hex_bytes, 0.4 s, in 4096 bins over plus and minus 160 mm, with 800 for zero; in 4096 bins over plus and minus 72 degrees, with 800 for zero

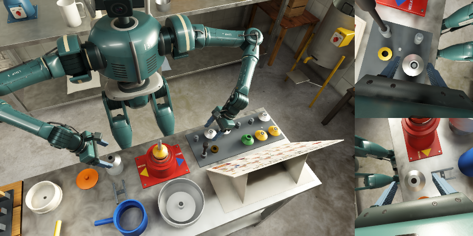R -273 805 429, 47 87 17, 34 0 -94, 92. L 163 892 595, -47 87 -16, -34 -1 94, 70. Base. Camera 926, 0 80 60, 100 -1 0

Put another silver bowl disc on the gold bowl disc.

8008008008008008002A77E680482E800800800975800800800
